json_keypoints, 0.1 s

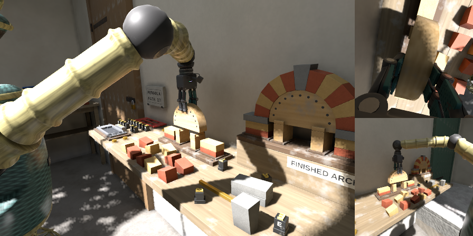R 790 -12 1058, 0 1 -100, -99 -13 0, 44. Camera 297 -892 1246, 43 87 -23, 89 -46 -7
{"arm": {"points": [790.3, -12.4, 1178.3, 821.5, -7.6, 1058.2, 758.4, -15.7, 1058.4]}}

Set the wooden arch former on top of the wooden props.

{"arm": {"points": [788.6, -12.4, 1175.1, 815.2, -8.5, 1055.2, 763.2, -15.2, 1054.9]}}
